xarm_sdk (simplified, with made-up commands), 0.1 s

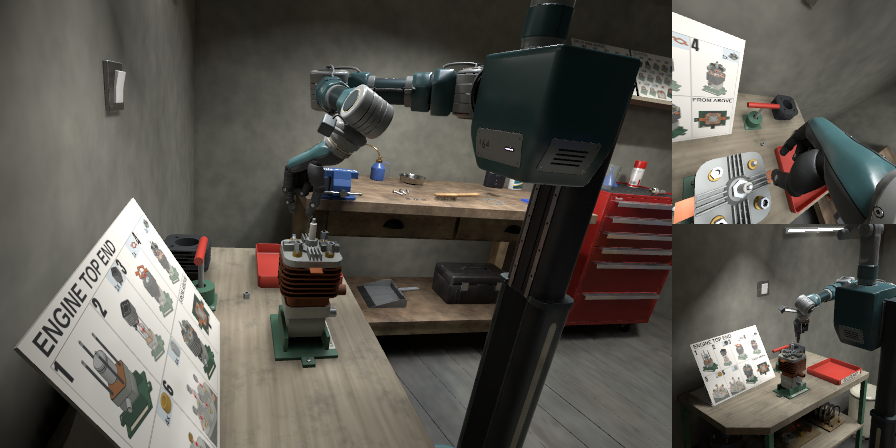R 449 -69 1059, 1 1 -100, 74 -67 0, 12, tips 15 28 124, 15 66 126, 6 44 74, -10 40 66, -22 39 59. Base. Camera 574 645 1265, -26 -92 -30, -97 23 12
arm.set_servo_cartesian([449.3, -68.8, 1059.0, -179.9, -0.6, 47.9])
arm.set_gripper_position(109)
arm.move_thumb(14.6, 27.7, 124.4)
arm.move_index(15.1, 66.3, 125.7)
arm.move_middle(5.9, 43.8, 74.2)
arm.move_ring(-10.0, 40.1, 66.1)
arm.move_little(-21.6, 39.4, 59.1)
base.move(0.0, 0.0, 0.0)

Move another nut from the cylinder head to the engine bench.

arm.set_servo_cartesian([414.0, -49.9, 1046.6, -179.7, -0.1, 37.9])
arm.set_gripper_position(105)
arm.move_thumb(14.8, 28.5, 124.4)
arm.move_index(14.9, 66.2, 125.6)
arm.move_middle(5.8, 43.9, 74.3)
arm.move_ring(-10.1, 40.1, 65.6)
arm.move_little(-21.3, 39.4, 58.5)
